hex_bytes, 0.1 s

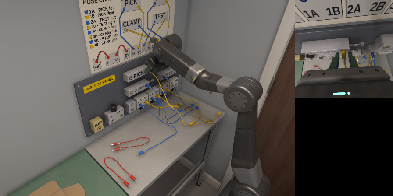R 10 481 947, -42 80 43, 71 0 70, 28. Base. Camera 804, 0 57 82, 100 0 0

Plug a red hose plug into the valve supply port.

8067FB7C2801822801BE2800800800
